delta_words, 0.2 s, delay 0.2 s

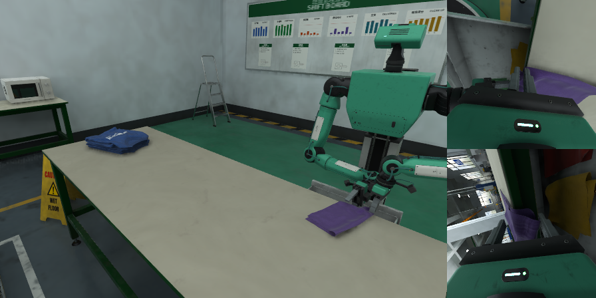R 568 668 981, -76 31 -56, 25 95 19, 72. L 641 641 916, -15 99 -1, -72 -12 -68, 9. Base. Camera 1459, 0 37 93, 100 0 0

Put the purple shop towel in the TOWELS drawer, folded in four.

R right 5 up 5 away 6 tipaway 0 close 16 L right 0 close 9 B500500500
